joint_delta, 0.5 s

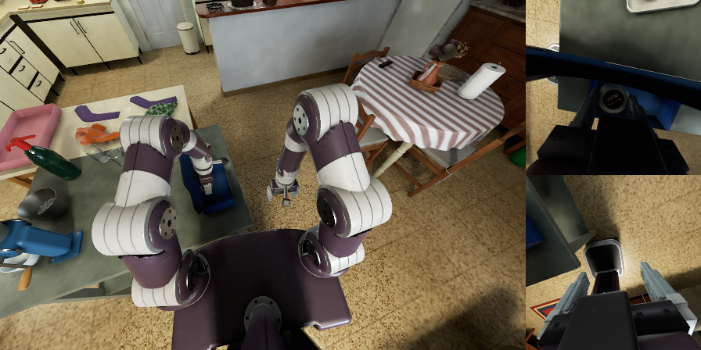R joints -9 15 33 123 0 9 9, 318 -147 169, 0 0 -100, 0 -100 0, 94. L joints -8 26 37 89 -15 34 122, 426 172 159, -8 16 -98, 98 20 -4, 53. Torso joints 798. Base. Camera 10 -12 859, 52 -9 -85, -17 -99 0

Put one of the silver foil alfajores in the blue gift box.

R500499500501501500499500 L522641462356489511479496 B500500500
